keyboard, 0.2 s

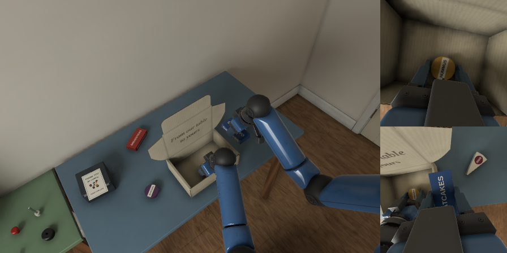R 113 836 619, -22 93 31, 81 0 59, 51. L -4 972 531, -25 90 35, 81 0 58, 63. Base. Camera 1000, -6 79 61, 100 8 0

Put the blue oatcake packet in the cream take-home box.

R> x5 L> r20
